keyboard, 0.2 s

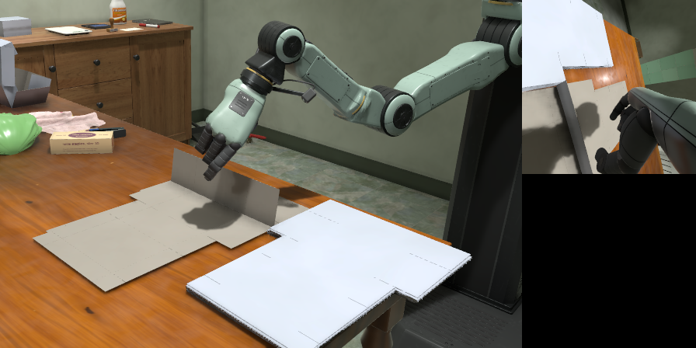R -67 400 1024, -37 86 36, -35 23 -91, 41, tips 19 15 142, 20 98 143, 8 52 89, -13 48 80. Camera 1281, 2 38 93, 100 -4 0

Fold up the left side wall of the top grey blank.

> a2 r5 s4 k5 e7 l1
